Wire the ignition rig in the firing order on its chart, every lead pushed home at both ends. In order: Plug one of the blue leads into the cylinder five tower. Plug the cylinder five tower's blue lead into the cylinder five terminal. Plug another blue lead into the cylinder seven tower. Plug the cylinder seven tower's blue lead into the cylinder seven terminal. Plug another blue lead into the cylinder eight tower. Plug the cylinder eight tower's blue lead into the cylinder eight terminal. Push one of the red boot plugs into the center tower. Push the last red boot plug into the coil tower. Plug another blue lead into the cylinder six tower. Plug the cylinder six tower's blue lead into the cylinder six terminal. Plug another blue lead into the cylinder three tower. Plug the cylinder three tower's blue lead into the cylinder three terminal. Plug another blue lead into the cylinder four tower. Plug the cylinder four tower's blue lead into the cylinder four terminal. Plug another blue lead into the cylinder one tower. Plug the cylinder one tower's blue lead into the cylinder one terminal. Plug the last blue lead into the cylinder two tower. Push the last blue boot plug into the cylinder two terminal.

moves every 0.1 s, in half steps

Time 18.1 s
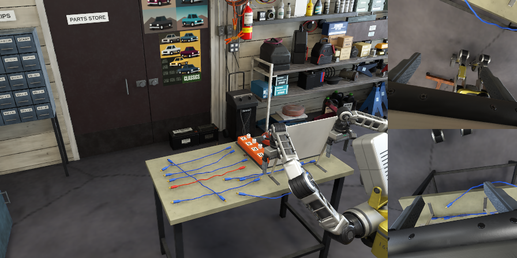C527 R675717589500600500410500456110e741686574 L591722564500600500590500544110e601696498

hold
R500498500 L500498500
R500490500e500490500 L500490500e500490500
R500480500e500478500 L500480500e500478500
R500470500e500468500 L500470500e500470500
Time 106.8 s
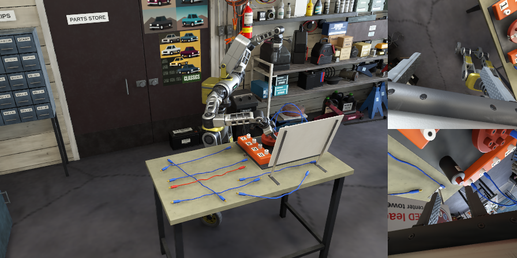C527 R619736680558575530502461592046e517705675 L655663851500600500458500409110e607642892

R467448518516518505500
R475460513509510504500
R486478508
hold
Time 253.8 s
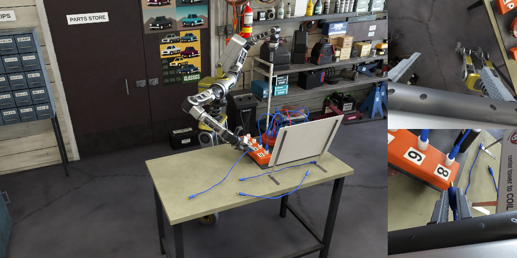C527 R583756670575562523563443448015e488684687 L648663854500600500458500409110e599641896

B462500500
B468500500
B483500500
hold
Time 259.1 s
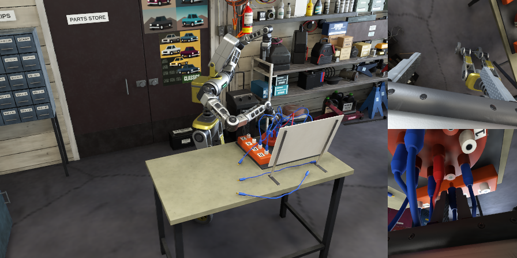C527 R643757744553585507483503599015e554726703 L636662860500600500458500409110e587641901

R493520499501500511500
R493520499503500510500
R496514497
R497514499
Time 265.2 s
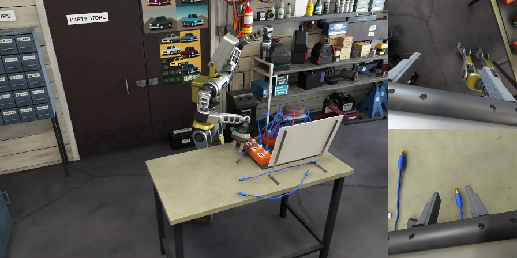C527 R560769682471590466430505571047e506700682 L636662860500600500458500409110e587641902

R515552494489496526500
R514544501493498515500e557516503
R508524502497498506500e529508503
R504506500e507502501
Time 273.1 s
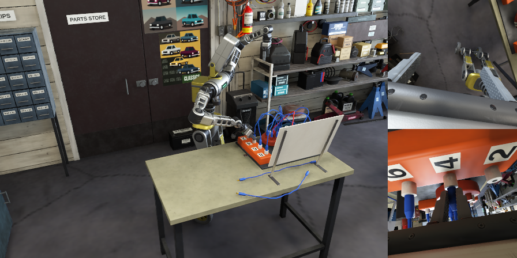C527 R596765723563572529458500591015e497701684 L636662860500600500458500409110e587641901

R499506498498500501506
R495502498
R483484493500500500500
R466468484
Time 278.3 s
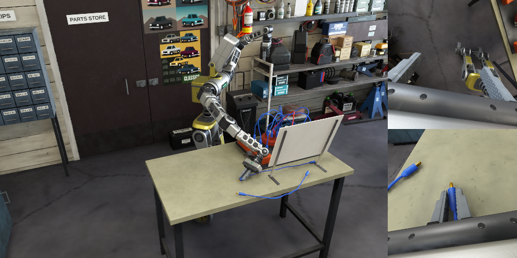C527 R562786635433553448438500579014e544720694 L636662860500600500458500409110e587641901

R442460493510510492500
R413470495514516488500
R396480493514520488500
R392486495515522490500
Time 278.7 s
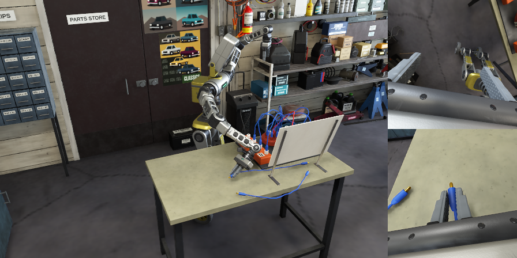C527 R545779634432561459446497584014e525711685 L636662860500600500458500409110e587641901

R391490496515522490500
R391492496513520491500
R390494494511520492500
R391494496510522490500
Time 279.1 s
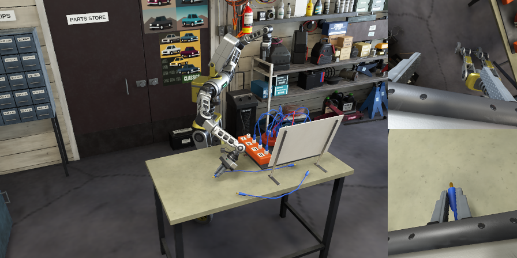C527 R521777633432570476460492591014e506705683 L636662860500600500458500409110e587641901

R391494496509522491500
R392494495510520492500
R391494496508520493500
R391494496506520494500
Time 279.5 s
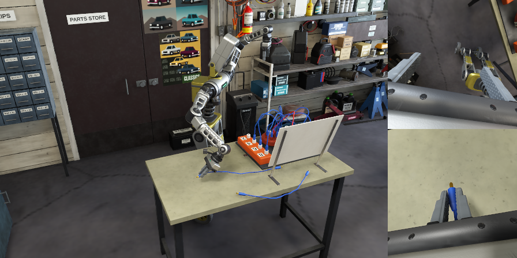C527 R498776633434575491474488596014e492700685 L636662860500600500458500409110e587641901

R391494496505520493500
R392492495503522494500
R392492498502522495500
R392492502502520495500
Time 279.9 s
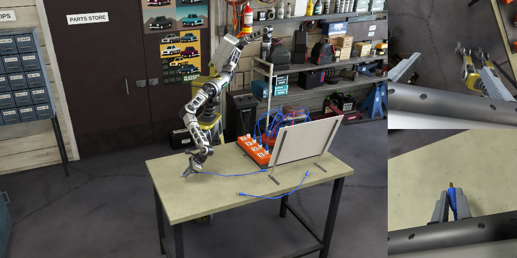C527 R477775632437578503487486598014e484696688 L636662860500600500458500409110e587641901

R392488511502518495500
R396486523500520496500e456480520
R403484539498520496500e447476529
R409482554498520496500
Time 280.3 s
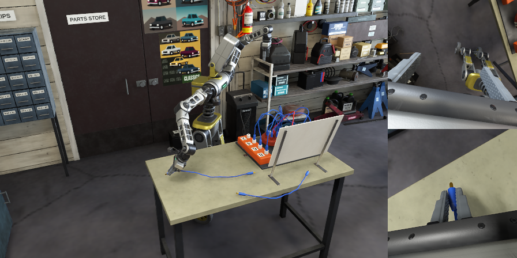C527 R451772637442580513503487599014e475692692 L636662860500600500458500409110e587641901

R417480568495520496500
R427478579494520497500
R438476586493520495500
R448474592493520495500
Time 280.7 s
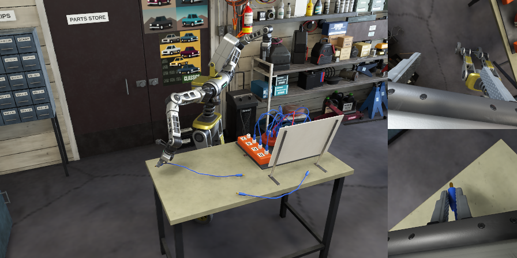C527 R437768651445582517516490598014e461682704 L636662860500600500458500409110e587641901

R454474596491520496500
R457476596490518494500
R460478590490518494500
R464480577491516496500
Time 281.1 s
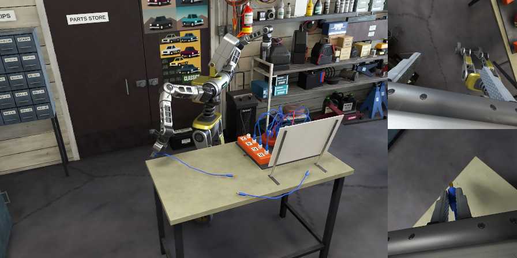C527 R427762672451585518529497596014e451671722 L636662860500600500458500409110e587641901

R479488546495508498500
hold
R500500500500500500500
hold
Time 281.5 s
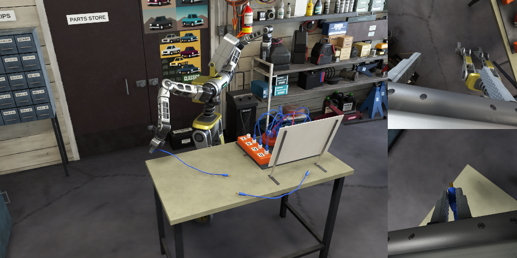C527 R423760680453587517534500594014e449668727 L636662860500600500458500409110e587641901

R500500500
R504500503
R525498512504504500500
R547494524507508501500e504492500
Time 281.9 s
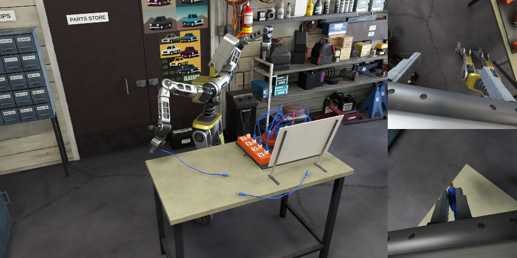C527 R425760681453587519535499594014e449667727 L636662860500600500458500409110e587641901

R571494538511510503500e509488495
R586492549514512504500e512486489
R595492553514514504500
R598492554513514502500
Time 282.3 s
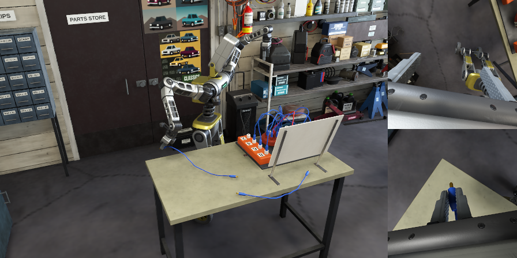C527 R443758691453583530543492590014e452665725 L636662860500600500458500409110e587641901

R598490554513514502500
R598490554511514503500
R598492554508514502500e509508479
R599492555507514501500e508514477
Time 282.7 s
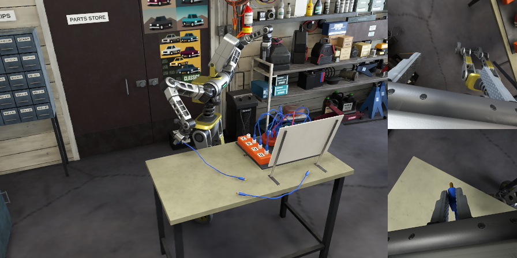C527 R461757701454580539551488585014e454664721 L636662860500600500458500409110e587641901

R599490555507512501500e511516471
R598490554505512502500e515520465
R600492553503512501500e517524461
R600492553503514501500e520530457
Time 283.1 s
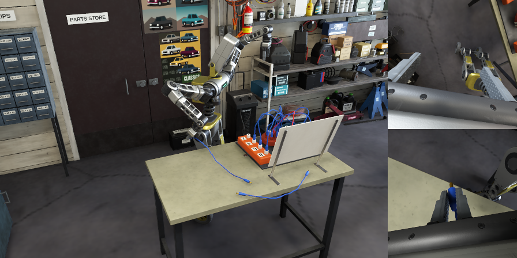C527 R485754714457577546559485579014e457668714 L636662860500600500458500409110e587641901

R598492554502514499500
R598492554499512498500
R600492553496512497500
R599490551495512498500
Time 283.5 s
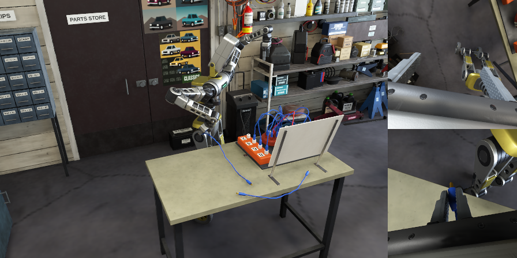C527 R506752725461578549566486574014e464676703 L636662860500600500458500409110e587641901

R600490550494512497500
R600488550491512496500
R601486547490512494500
R603486546487512493500
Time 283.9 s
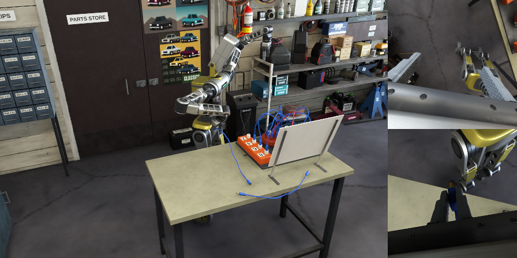C527 R527750736467582547571489569014e478689690 L636662860500600500458500409110e587641901

R603486546485512493500
R600484545485512493500
R600484545482512492500e638556481
R600484545478512489500e645540494
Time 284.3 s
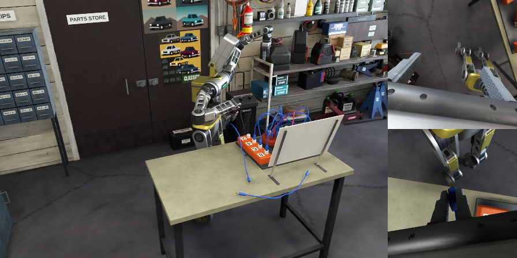C527 R549746746474589539576494564014e505705683 L636662860500600500458500409110e587641901

R602484545475512488500e648530508
R600486545474512487500e648516524
R602488545472512486500
R602490540471510484500
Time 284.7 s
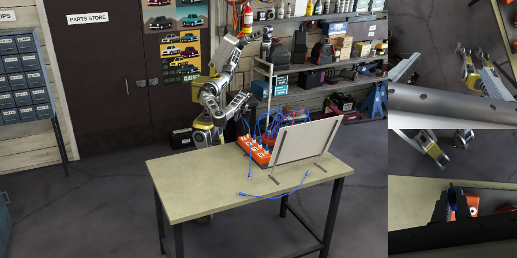C527 R571743755485596522581499558014e537708687 L636662860500600500458500409110e587641901

R599492535468510483500e620466553
R596496530467510482500e602446553
R593498524466510480500e588434557
R589502517466508480500e574444560 Le501498502
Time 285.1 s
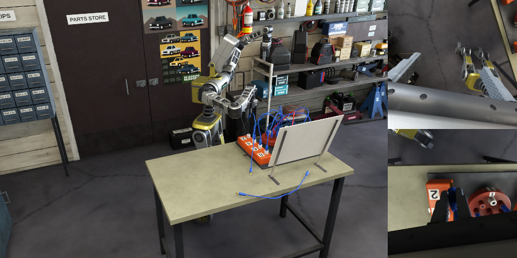C527 R590742761497600501585502553014e560698699 L636662860500600500458500409110e587642901

R585504513467508482500e563454561
R579504511469508481500e554452562
R576506506468506479500e547458565
R575506500466506480500
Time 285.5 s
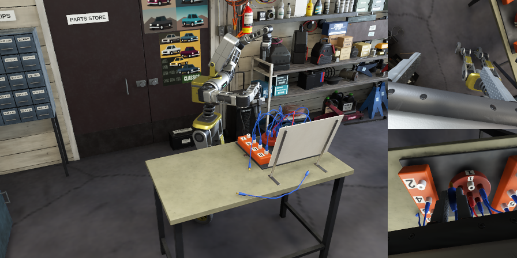C527 R610743764512596473589502546015e573688713 L636662860500600500458500409110e587641901

R570508491467506482500e534480559
R565510478470506482500e524470548
R556522456479504486500e508482519
R544536439489500492500e494504489
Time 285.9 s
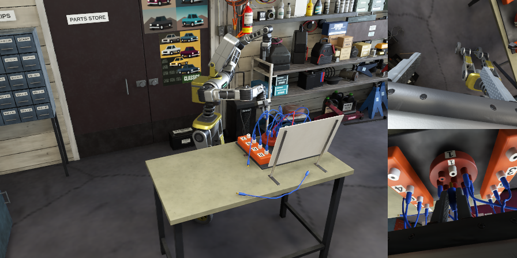C527 R624746759521585453591501542015e578684723 L636662860500600500458500409110e587641901

R527546449
R511550474
R502542495500500500500
R500534500
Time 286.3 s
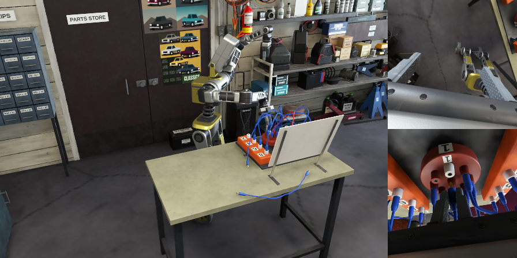C527 R628756752522585452591500542015e577689721 L636662860500600500458500409110e587642901

R500518500
hold
hold
hold
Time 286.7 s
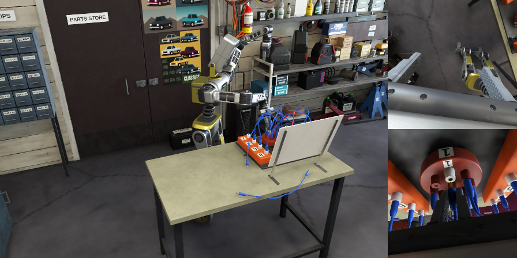C527 R628758752523585452591500542015e578690721 L636662860500600500458500409110e587642901

hold
R500504500496500497500
R501510502493500495500
R501512502493500495500
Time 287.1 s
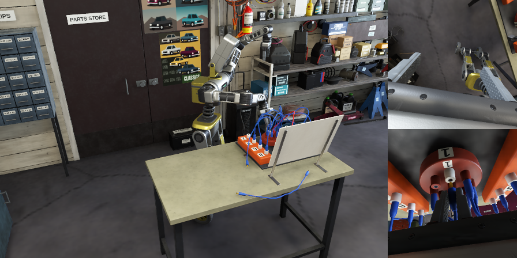C527 R628759752524583449591499542015e578691722 L636662860500600500458500409110e587642901

R500514500
R498526501501500502500
R496536502
R496538502504498503500
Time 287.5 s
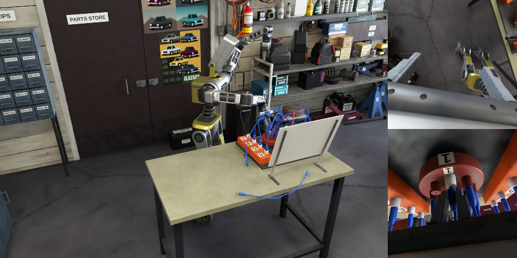C527 R628763752525582448591499542015e579694723 L636662860500600500458500409110e587642901

R495536503506498503500
R495530503
R495528503
R496512502504500503500e500498500
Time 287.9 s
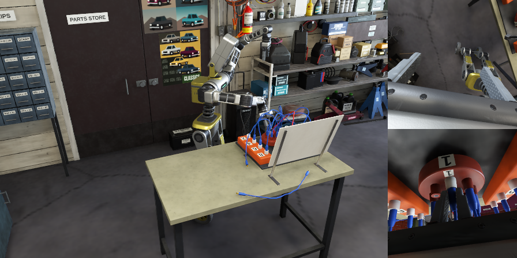C527 R628764752525582448591499542015e579694723 L635662860500600500458500409110e587642901

R500498500501500502500
R500494500
R500494500500500500500
hold
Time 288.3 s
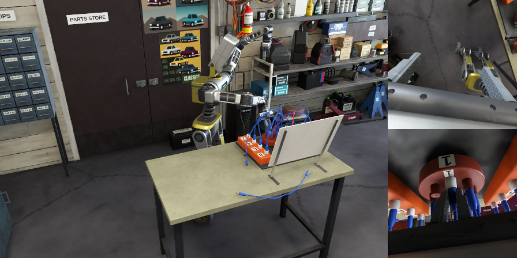C527 R628764752525582449591499542015e579693723 L636662860500600500458500409110e587641901

hold
R499500503500500500500
R498506501500500500510
R498506501500500500506
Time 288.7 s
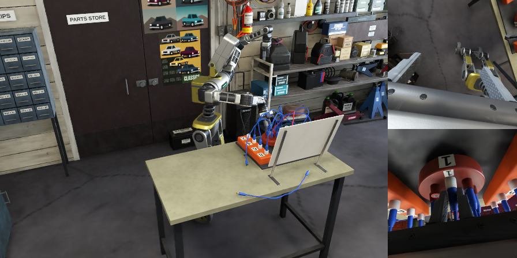C527 R628764752525582449591499542025e579694723 L636662860500600500458500409110e587641901

R499500503
R495476512
R491452521
R484432534
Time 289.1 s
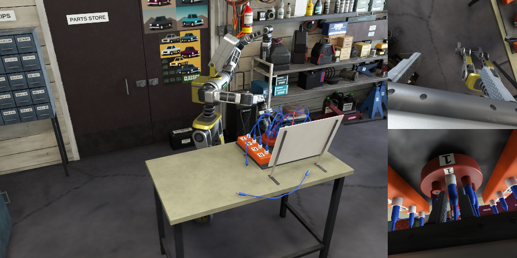C527 R627760754525582449591499542021e579692723 L636662860500600500458500409110e587641901

R479424541498498501500e504458516
R470428537500494509500e501454515
R462438530502488520500e496448509
R458454519503482526500e490446503
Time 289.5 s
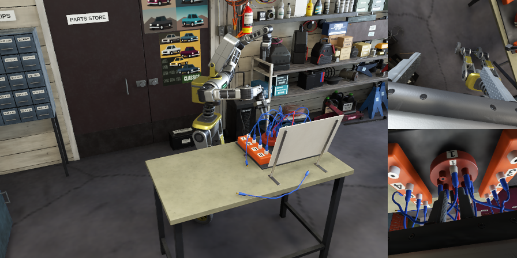C527 R621744762522584450588505547021e579682726 L636662860500600500458500409110e587641901

R456468508503478530500
R453478501504478532500e487476484
R451484497506476531500e483470482
R448492492505476529500e481476478
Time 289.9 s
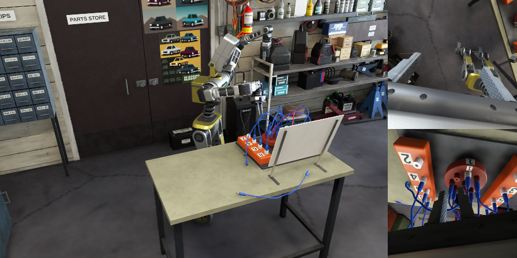C527 R610739763510589456576522562021e576674723 L636662860500600500458500409110e587641901

R446496489505476529500e482490476
R446496489506474528500
R446496489508474527500
R445498487507474526500
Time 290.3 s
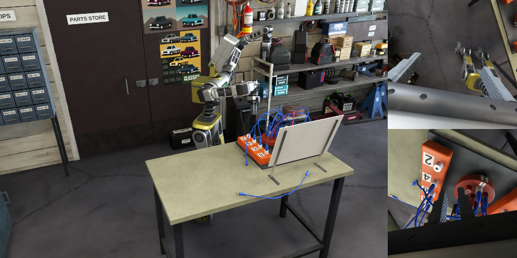C527 R599738761500592461557533576021e572673717 L636662860500600500458500409110e587641901

R445500482507472526500e476494470
R446500480507472526500e472484470
R445500475509472525500e468490467
R445502471508470523500
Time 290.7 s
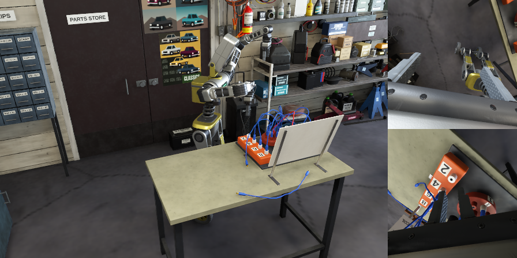C527 R587738757490593465532536588021e566671710 L636662860500600500458500409110e587641901

R448504467508470523500
R450506463510470522500
R455508463509472520500
R473506476505482513500
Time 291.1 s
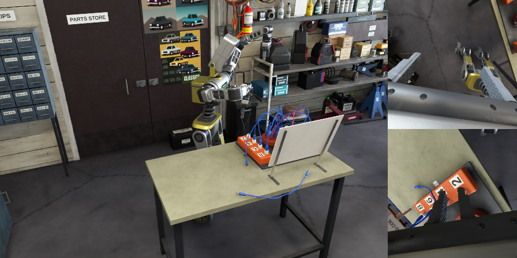C527 R576739749483593469506533594021e558675701 L636662860500600500458500409110e587642901

R491502491
hold
hold
R482504480504486507500
